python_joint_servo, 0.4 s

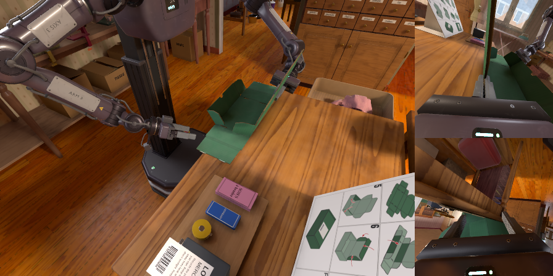R joints -27 76 -56 114 34 15 11, 278 -209 763, 67 60 -43, -74 56 -38, 83. L joints 54 41 -87 61 -34 61 -141, 510 100 815, -7 -97 -23, -97 1 23, 3. Torso joints 721. Base. Camera 655 -658 1324, -38 58 -72, 86 51 -4
right.servo_j([-0.470, 1.334, -0.985, 1.997, 0.595, 0.261, 0.199])
right.gripper.move(0.083)
left.servo_j([0.949, 0.711, -1.521, 1.065, -0.586, 1.066, -2.469])
left.gripper.move(0.003)
torso.move(0.721)
base.move(0.000, 0.000, 0.000)

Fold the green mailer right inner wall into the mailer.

right.servo_j([-0.357, 1.239, -0.938, 1.880, 0.454, 0.263, 0.235])
right.gripper.move(0.092)
left.servo_j([0.947, 0.711, -1.519, 1.066, -0.582, 1.062, -2.473])
left.gripper.move(0.000)
